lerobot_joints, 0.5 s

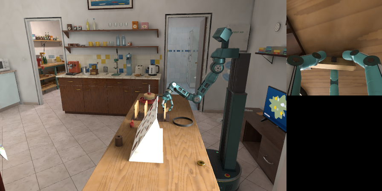R joints 0 22 104 36 -90 148, 527 90 26, 2 17 -98, -70 -70 -14, 42, tips 0 -29 152, 25 15 153, -26 15 152. Torso joints 630. Base. Camera 503 1736 635, 15 -95 -28, -99 -15 0
{"j1.pos": 0.0, "j2.pos": 21.7, "j3.pos": 103.6, "j4.pos": 35.8, "j5.pos": -90.4, "j6.pos": 148.4, "grip.pos": 28, "thumb_x.pos": 0.0, "thumb_y.pos": -29.0, "thumb_z.pos": 152.4, "index_x.pos": 25.3, "index_y.pos": 14.6, "index_z.pos": 152.5, "middle_x.pos": -25.5, "middle_y.pos": 14.7, "middle_z.pos": 152.3, "t1.pos": 630.1, "forward.pos": 0.0, "left.pos": 0.0, "turn_left.pos": 0.0}

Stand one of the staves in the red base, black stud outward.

{"j1.pos": -0.1, "j2.pos": 21.6, "j3.pos": 103.4, "j4.pos": 35.8, "j5.pos": -90.1, "j6.pos": 148.2, "grip.pos": 16, "thumb_x.pos": 0.0, "thumb_y.pos": -18.9, "thumb_z.pos": 152.4, "index_x.pos": 16.1, "index_y.pos": 9.2, "index_z.pos": 152.6, "middle_x.pos": -18.7, "middle_y.pos": 11.1, "middle_z.pos": 152.3, "t1.pos": 630.1, "forward.pos": -0.1, "left.pos": 0.0, "turn_left.pos": 0.0}
